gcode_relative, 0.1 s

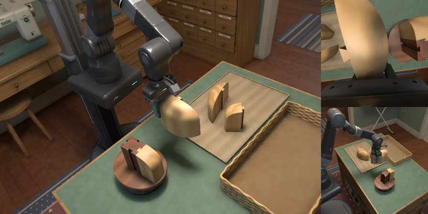R 541 -135 219, 0 0 -100, -19 -98 0, 43. Base. Camera 1012 -601 840, -53 51 -67, 77 62 -14

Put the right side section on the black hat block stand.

G91 G1 X-2.9 Y-19.3 Z8.4 A-0.3 B0.1 C0.7 S33.2
